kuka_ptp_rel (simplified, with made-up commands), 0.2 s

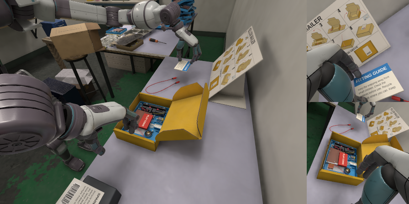R joints 106 49 -79 96 98 -59 -28, 759 -144 177, 0 -1 -100, 35 94 -1, 80, tips 21 8 153, 30 108 155, 6 108 154. L joints 81 57 -47 85 58 -64 19, 852 463 138, 0 1 -100, -100 4 1, 51, tips 21 -21 153, 30 -89 154, 5 -95 155. Torso joints 430. Base. Camera 961 -302 533, -29 66 -70, 93 36 -5

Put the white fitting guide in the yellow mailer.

R: PTP_REL {A1 0.07, A2 0.04, A3 0.03, A4 0.11, A5 -0.03, A6 -0.03, A7 0.08}
R: GRIP(79.8)
L: PTP_REL {A1 0.39, A2 -0.75, A3 -1.88, A4 4.93, A5 -3.21, A6 -1.74, A7 6.43}
L: GRIP(35.9)
